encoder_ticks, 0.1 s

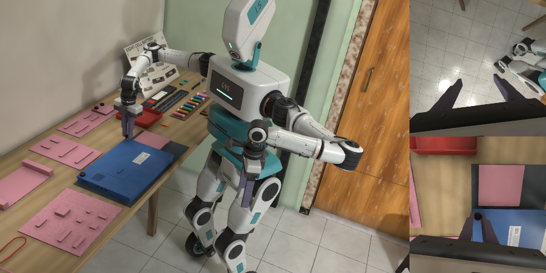R joints 76 69 -87 113 -98 83 -158, 403 -330 63, 0 0 -100, -38 93 0, 21. L joints 80 89 -70 133 -83 97 9, 304 355 175, 0 -1 -100, -57 -82 1, 94. Torso joints 366. Base. Camera 1185 1168 1094, -55 -66 -51, -81 58 12
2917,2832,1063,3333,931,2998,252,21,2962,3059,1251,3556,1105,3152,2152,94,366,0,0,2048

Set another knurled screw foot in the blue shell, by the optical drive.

2910,2831,1060,3332,926,2990,253,10,2962,3059,1251,3556,1105,3152,2152,94,366,0,0,2048
